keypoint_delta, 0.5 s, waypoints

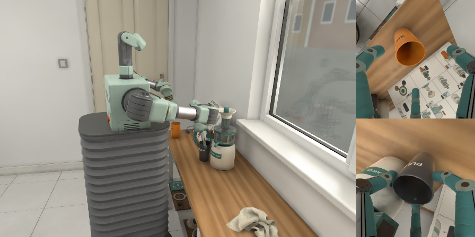R 175 633 1364, 28 94 -17, 4 16 99, 67, tips 0 -45 146, 36 21 147, -33 20 146. L -10 576 1706, 30 94 16, -2 -17 99, 121, tips 0 69 147, 59 -34 146, -59 -34 147. Base. Camera 740, 1 32 95, 100 -2 0

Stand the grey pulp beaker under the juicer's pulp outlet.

R501504499500504516499499487t500509499i484494496m516494496 L500505500500500496500499505t500498500i499500500m501501500 B500500500
